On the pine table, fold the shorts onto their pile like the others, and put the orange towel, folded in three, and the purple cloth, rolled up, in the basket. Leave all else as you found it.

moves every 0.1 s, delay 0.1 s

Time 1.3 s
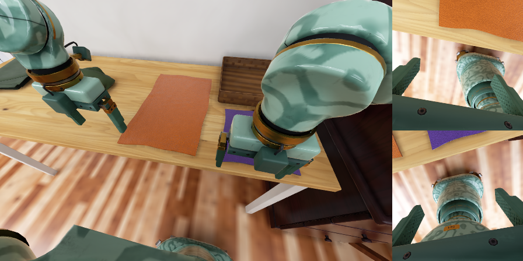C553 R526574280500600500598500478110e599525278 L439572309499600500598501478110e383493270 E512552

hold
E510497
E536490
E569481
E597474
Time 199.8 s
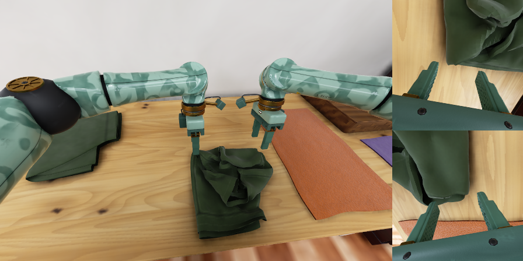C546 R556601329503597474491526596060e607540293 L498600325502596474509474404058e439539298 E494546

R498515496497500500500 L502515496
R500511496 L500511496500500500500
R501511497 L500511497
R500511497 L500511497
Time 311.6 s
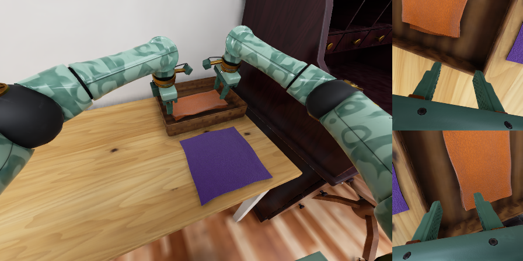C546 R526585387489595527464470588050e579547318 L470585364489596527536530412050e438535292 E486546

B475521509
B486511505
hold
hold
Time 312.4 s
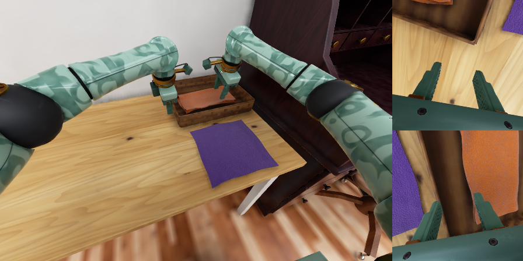C546 R526585387489595528464470588050e577547316 L470585364489596527536530412050e436535289 E486546

R500500500
hold
hold
R511501483498501499497 L515500487498501499497
R522502467495502498494 L529502475495502498494
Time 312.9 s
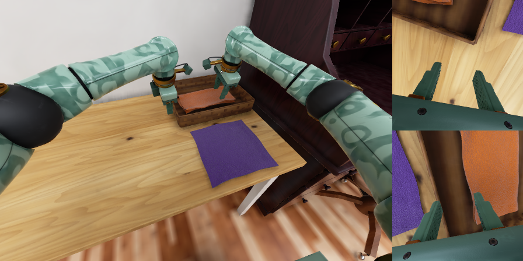C546 R526585387489595528464470588050e577547316 L470585364489596527536530412050e436535289 E486546

R528502460494503498500 L536501469494503498500
R527502460494503498497 L536502469494503498496
R526503460493503498500 L535503469494503498500
R527503459493502498496 L535503469494503498497
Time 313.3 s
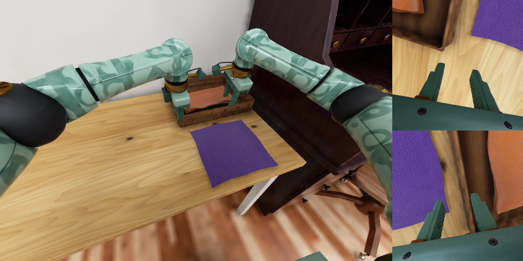C546 R536586373492597522467477591041e591548311 L483586353492598521533522408040e438535289 E486546

R527503459493502498500 L535502469494503498500
R526504459493503497500 L535502468494502498500
R523508460494502498500 L530507466495501498500
R520513460495500498500 L525513465495501499500
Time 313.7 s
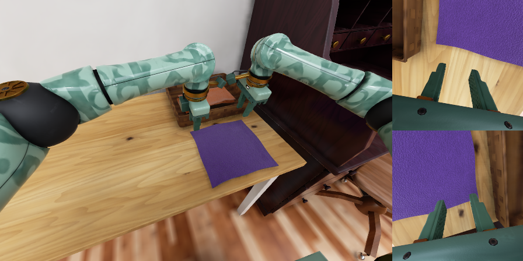C546 R546588356496599513470486594037e604546303 L499588340496599513530513406037e444534289 E486546

R518516460495500498500 L523516463495501499500
R517517461495500498500 L523516463496500498500
R517516460495500499500 L523515463496500498500
R517516460495500499500 L523515463496500499500e510502499
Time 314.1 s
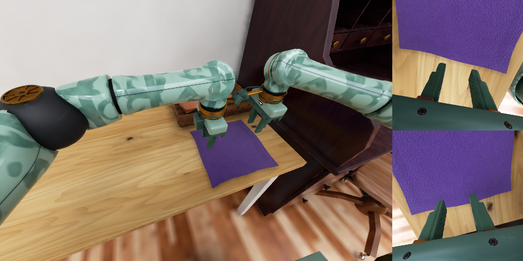C546 R554594340498600508470492595037e615547295 L509594325498600507530507405037e446536289 E486546

R518516460495500499500 L523515463495500499500
R516515463495500499500 L522514466496500499500
R510509476 L514509478497500499500
R504503491 L505503492
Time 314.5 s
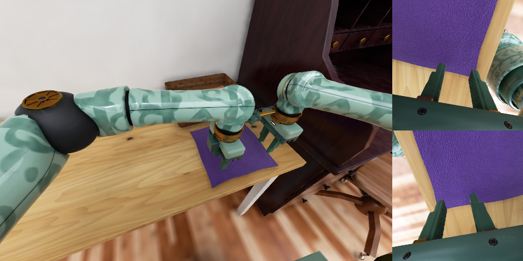C546 R561601324499600501470499595037e623547285 L519601310499600501530501405037e451538289 E486546

R500500499
hold
hold
hold
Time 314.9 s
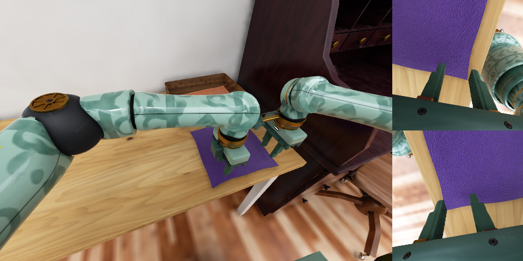C546 R562602322500600500470500595037e624547283 L520602308500600500530500405037e452539289 E486546

R501507497 L500507498
R503515494 L500515496
R504518492 L501518494
R504517492 L501517494
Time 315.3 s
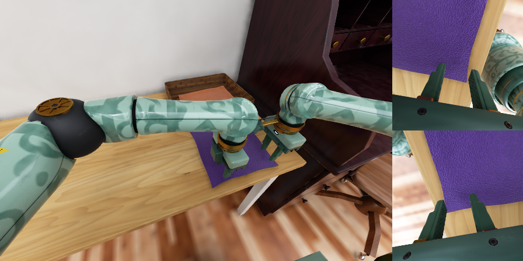C546 R563606320500600500470500595037e625548282 L520606307500600500530500405037e452541289 E486546

R504518492 L501518494
R504518492 L500517495
R502514495 L500514496
R500510498 L500510498
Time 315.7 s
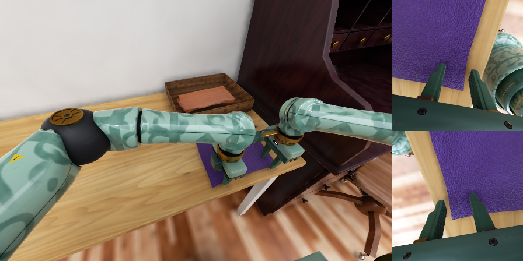C546 R564614317500600500470500595037e626549279 L520613305500600500530500405037e452545289 E486546

R500508500 L500508500
R500507500 L500508500
R500504499
R500502499
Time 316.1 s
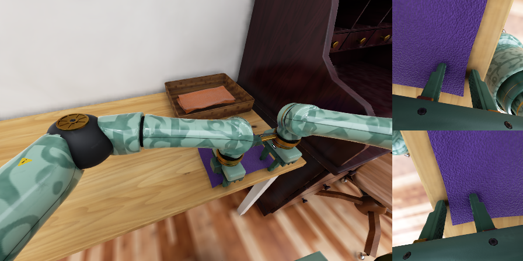C546 R565617317500600500470500595037e626551279 L520616305500600500530500405037e452548289 E486546

hold
hold
R500502499499500499493 L500503500500500499493
hold
R500502499499500500497 L500502499499500500497
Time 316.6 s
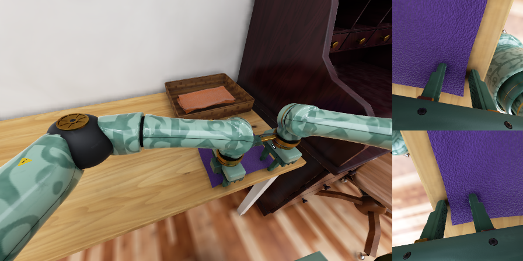C546 R565617317500600501470499595030e626551280 L520616306500600501530501405030e452548289 E486546

R500502499500500500490
hold
R500502499499500500509
hold
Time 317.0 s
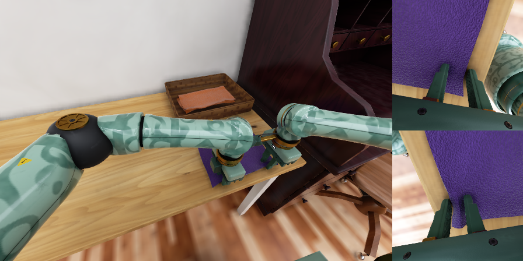C546 R564617317500600501470499595021e626551279 L520616306500600501530501405028e452548289 E486546

R501502499499500500497 L500503498499500500490
L500503499499500500490
R501502499500500499497 L500503499499500500503
hold
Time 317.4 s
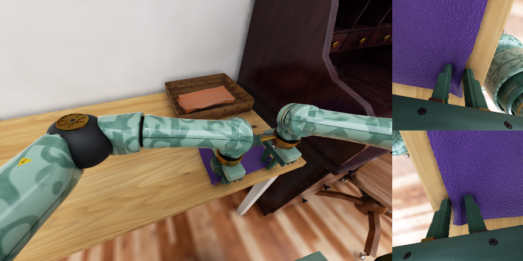C546 R564617317499600500470499595023e626551279 L520616306500600501530501405019e452548289 E486546

R501502499499500500490 L500503500500500500490
R501502499499500500490 L500503500500500500490
R501502499499500500503
hold
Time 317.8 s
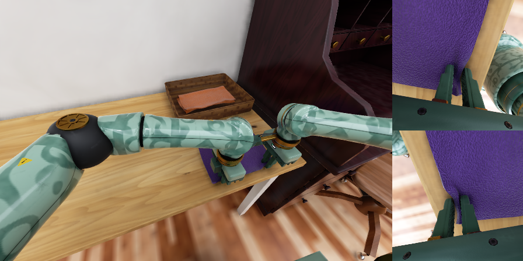C546 R564617317499600501470499595012e626551279 L521616306500600501530501405014e452548289 E486546

R501502500500500499492 L499503498499500500493
R501502500500500499492 L499503498499500500493
L500503499
hold
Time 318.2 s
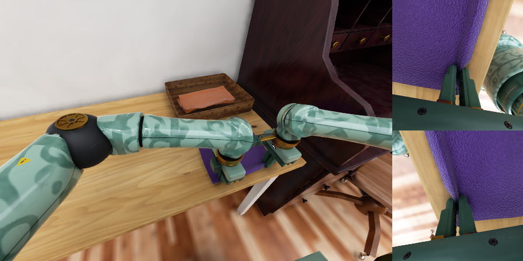C546 R564617317500600501470499595006e626551279 L520616305500600501530501405007e452548289 E486546

hold
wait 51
R500493501 L499495501
R499485503 L498487503
R498480504 L497481504
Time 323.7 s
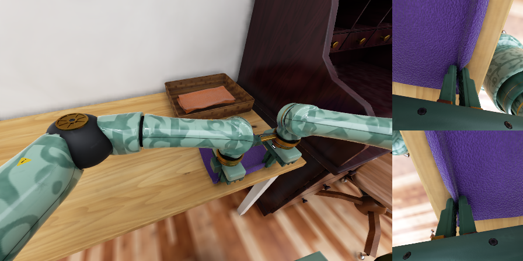C546 R564616317500600500470500595006e626550279 L520615305500600500530500405006e452547289 E486546

R498479503 L497479503
R498479503 L497479504
R497479504 L497478505
R493473508501500500500 L492473508501500501500
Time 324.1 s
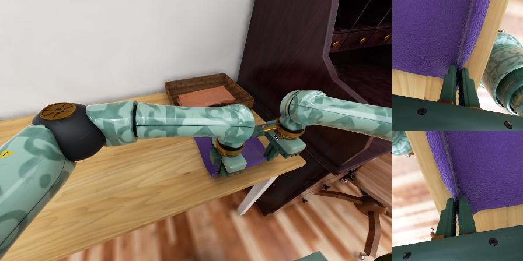C546 R563607319500600500470500595006e625548281 L519607307500600500530500405006e451542289 E486546

R489468512502500501500 L488468511503500501500
R486465514503500501500 L486465513503500501500
R486465514503500501500 L485466513503500501500
R486465513503500501500 L485465514503500502500
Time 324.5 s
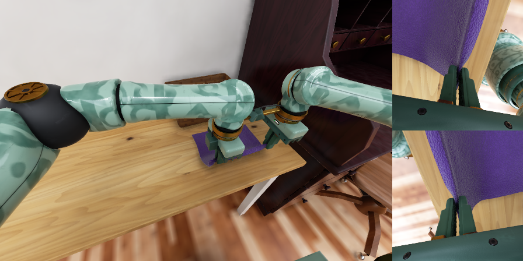C546 R559595324499600503470497595006e623546285 L515594312499600503530503405006e447533289 E486546

R486465513503500501500 L486465513503500502500
R486464514504500501500 L486465513503500501500
R485465514 L485466513503500501500
R479467514503500500500e481481519 L478467514503500502500
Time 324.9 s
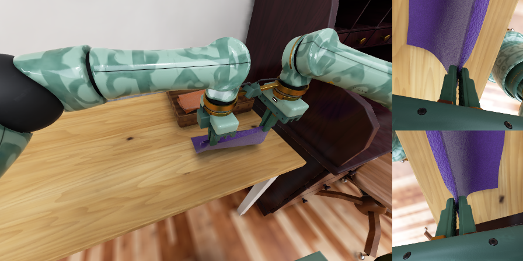C546 R553580330497600508470492595006e617542292 L510579317498600508530508405006e444524288 E486546

R472470514503500500500 L472469514503500501500
R469470514503500501500 L468471514502500501500
R468470514 L468471514502500501500
R469470514502500501500 L469470514502500501500
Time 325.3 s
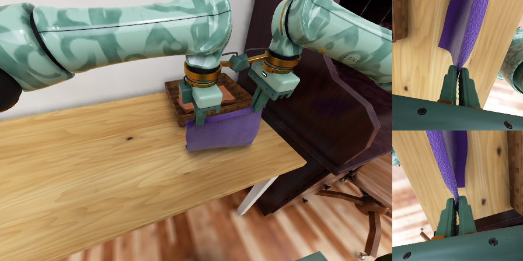C546 R543566336497599511470488595006e608533301 L499566323497599511530512405006e437516285 E486546

R468473514503500501500 L469472514502500501500
R467482512 L468482512
R467492510 L467492510501500501500
R467497509 L467498509
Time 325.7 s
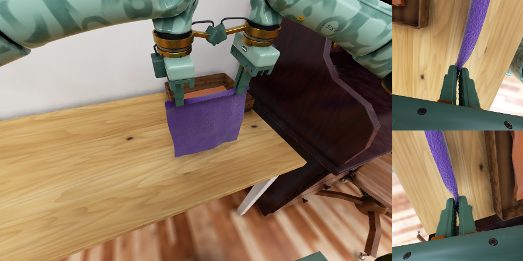C546 R529555342496599514470485594006e595526308 L486555329496599514530514406006e428512283 E486546

R468498509 L468498509
R468498509 L468497508
R467498509 L468498508
R467498509 L467498509
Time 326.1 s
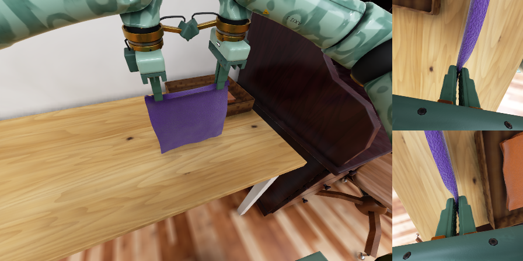C546 R515554346496599514470485594006e582524313 L472554333496599514529515406006e419513281 E486546

R467498509 L467498509
R467498509 L468497508
R469498508 L470498508
R477500507 L477500507
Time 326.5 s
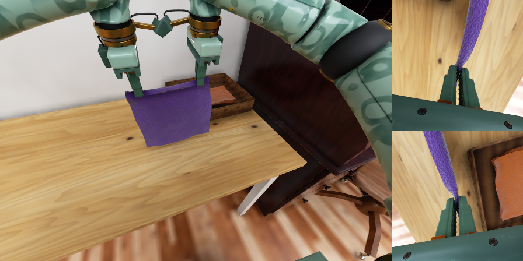C546 R501554350496599514471485594006e567522315 L458553337496599514529515406006e412515279 E486546

R485502506500500501500 L485502505
R490503505e486506502 L491503504
R491503504e487507502 L491503504
R491503504 L490503505
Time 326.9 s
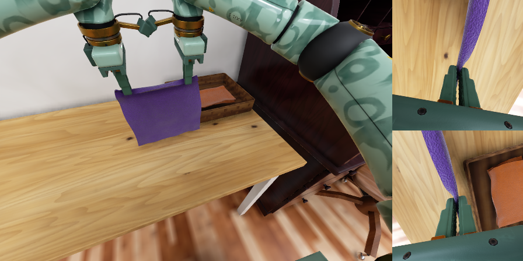C546 R493554353495599514471485594006e558523316 L450554340496599514529515405006e408517278 E486546

R491503504 L491502505
R494502503 L495501502
R498500500
L500499499
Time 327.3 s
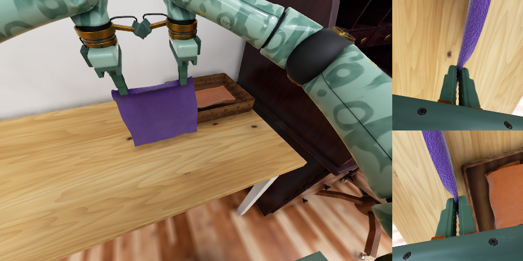C546 R490556355495599514471485594006e554525316 L447556341496599514529515406006e407519278 E486546

hold
hold
hold
hold
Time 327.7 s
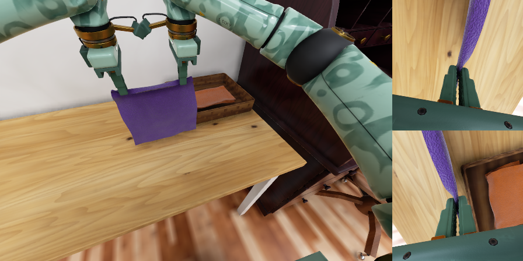C546 R490556355495599514471485594006e554525316 L447556341496599514529515406006e407519278 E486546

hold
hold
hold
hold
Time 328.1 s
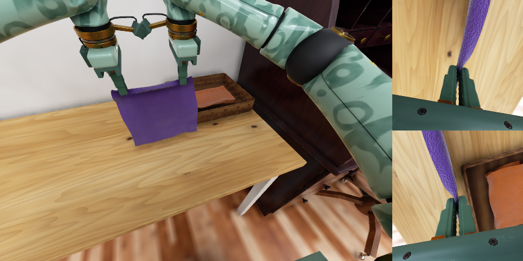C546 R490556355495599514471485594006e554525316 L447556341496599514529515406006e407519278 E486546

hold
hold
hold
hold
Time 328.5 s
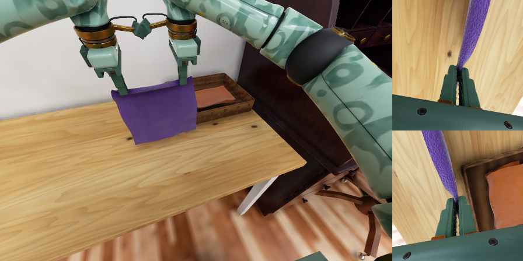C546 R490556355495599514471485594006e554525316 L447556341496599514529515406006e407519278 E486546

hold
hold
hold
hold
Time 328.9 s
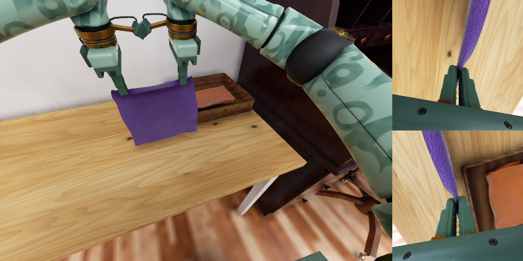C546 R490556355495599514471485594006e554525316 L447556341496599514529515406006e407519278 E486546

hold
hold
hold
hold
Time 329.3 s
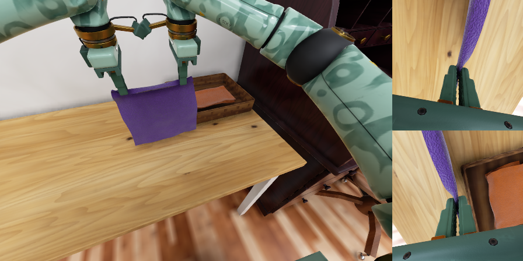C546 R490556355495599514471485594006e554525316 L447556341496599514529515406006e407519278 E486546

hold
hold
hold
hold
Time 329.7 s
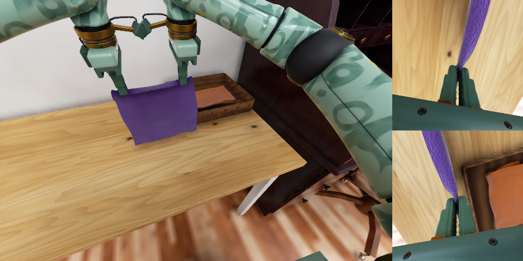C546 R490556355495599514471485594006e554525316 L447556341496599514529515406006e407519278 E486546

hold
hold
hold
hold
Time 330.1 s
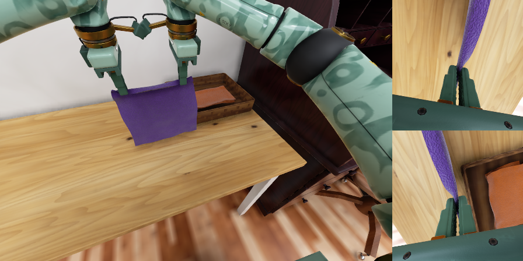C546 R490556355495599514471485594006e554525316 L447556341496599514529515406006e407519278 E486546

hold
hold
hold
hold
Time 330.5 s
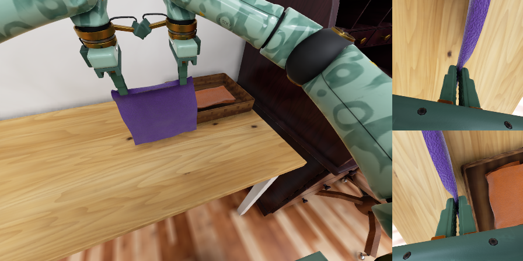C546 R490556355495599514471485594006e554525316 L447556341496599514529515406006e407519278 E486546

hold
hold
hold
hold
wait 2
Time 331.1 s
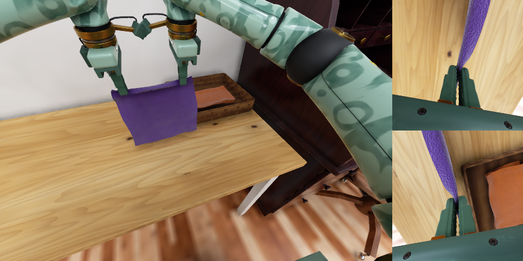C546 R490556355495599514471485594006e554525316 L447556341496599514529515406006e407519278 E486546

hold
R503505490499500499500 L503506490
R506512481 L506512481499500499500
R508514476498500499500 L507514476498499499500
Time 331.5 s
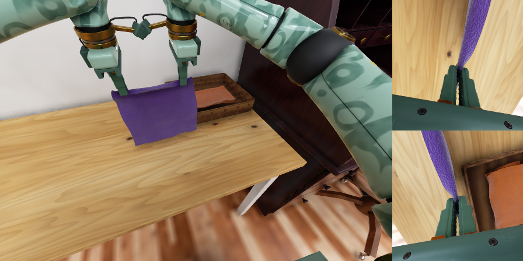C546 R490557354496599514470486594006e555525316 L447557340496599514529515406006e406519277 E486546

R508514476 L507514476497499499500
R508518476498500500500 L507518476
R508523476497500499500 L508523476498500499500
R508525476497500499500 L508525475497500499500
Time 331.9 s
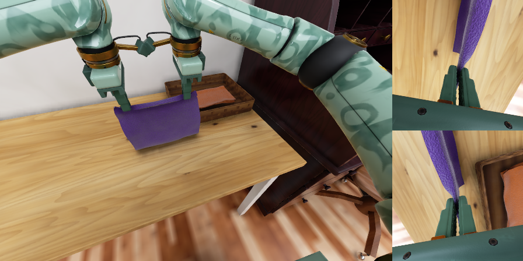C546 R493564344496599512470488595006e563528317 L450564330497599511530512405006e401521275 E486546

R508525476497500499500 L507525475e491515498
R509526475497500499500 L507525475497501499500
R509525475497500499500 L508525475
R508525476 L507525476497500499500
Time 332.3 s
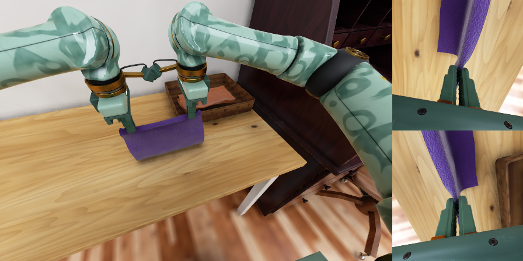C546 R497575334498600508470492595006e569533317 L453574320498600508530508405006e397527274 E486546

R508525476498500499500 L508525475
R508525476497500499500 L507525476498500499500
R508524476 L507524477498500499500
R508524477498500499500e507518498 L507524476
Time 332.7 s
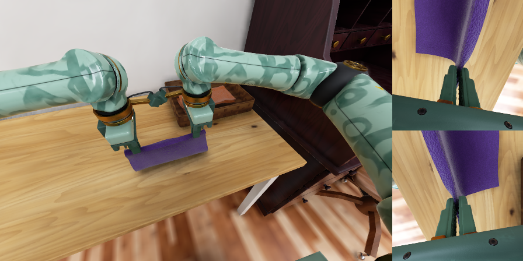C546 R500585324498600505470495595006e573539317 L457585310499600505530505405006e394532273 E486546

R508525477498500499500 L507524476498500500500
R507525477498500499500 L507524477498500500500
R508525477498500499500 L507524477497500499500
R508524478498500499500 L507524477
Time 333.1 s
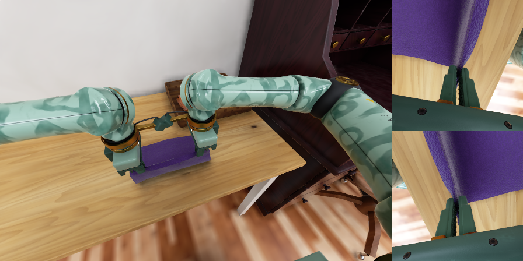C546 R503597314499600502470498595006e576547316 L459596301499600503530503405006e393538273 E486546

R507523478498500499500 L507523478498500499500
R506519481497500499500 L506519481497500499500
R505515485495500499500 L505515485495500499500
R505513487495500498500 L504513486494500498500
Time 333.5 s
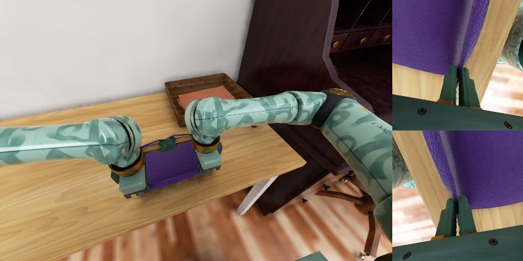C546 R506606306500600499470501595006e578553315 L462606292501600499530499405006e393544273 E486546

R504512488495500498500 L504512487495500498500
R502507492 L502507492
L501502497499500500500
R501500499
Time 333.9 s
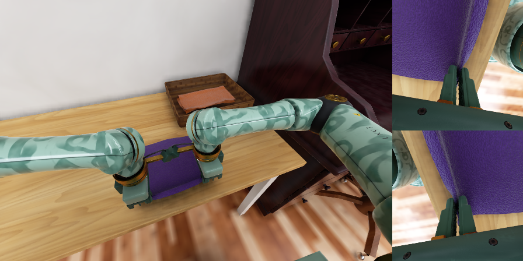C546 R507611301502600493470507595006e578556314 L464611287503600493530492405006e394548273 E486546

hold
hold
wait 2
R500500501
hold
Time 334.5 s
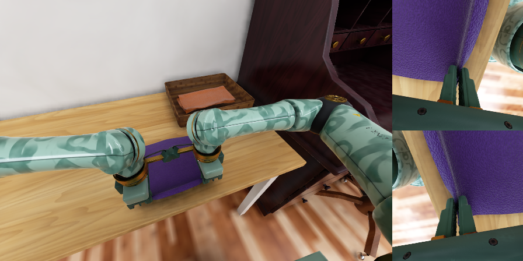C546 R507611301502600493470507595006e578556314 L464611287503600492530492405006e394548273 E486546

hold
R501499499
hold
R500500501496500498500 L499500501496500499500
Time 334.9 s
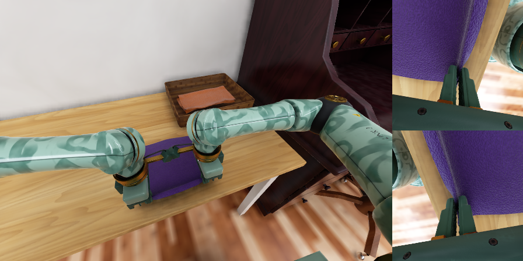C546 R507611301502600493470507595006e578556314 L464611287503600492530492405006e394548273 E486546

R499500503489500496500 L499500503489500497500e500507500
R498500505483500495500 L498501504484500495500
R498500505481500494500 L498501504482501495500
R499500504482499494500 L499500505482501494500
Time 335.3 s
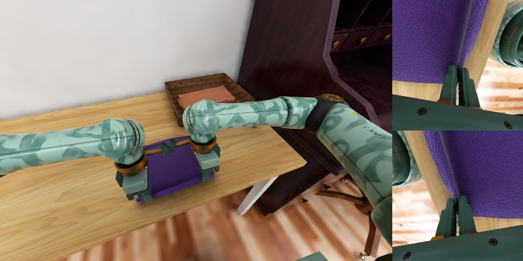C546 R507611302508597475471526592006e576556315 L463611288508597476529475408006e394550272 E486546

R498502504483500495500 L499501505482500494500
R498503505483500495500 L498503505482500495500
R498503505483500494500 L498504504482500495500
R499502504487500496500 L499503503487500496500
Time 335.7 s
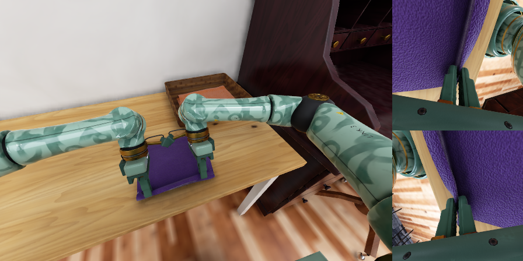C546 R506612304515586451474551582006e570556316 L463612291515586451526449418006e397553275 E486546

R499501502494500498500 L499502501494500498500
hold
hold
hold
